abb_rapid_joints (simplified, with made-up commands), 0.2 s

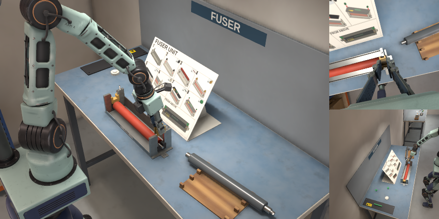R joints -41 12 -46 133 23 25 -24, 434 -14 130, 26 -1 -97, 1 -100 1, 18. Torso joints 389. Base. Camera -149 -879 1013, 46 65 -61, 81 -59 -2
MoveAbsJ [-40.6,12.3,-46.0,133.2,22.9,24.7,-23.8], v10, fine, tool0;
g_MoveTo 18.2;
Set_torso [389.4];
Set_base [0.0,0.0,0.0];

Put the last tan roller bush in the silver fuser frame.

MoveAbsJ [-39.3,13.1,-44.7,133.4,24.5,24.0,-25.3], v30, fine, tool0;
g_MoveTo 9.4;
Set_base [-0.1,-0.1,0.0];
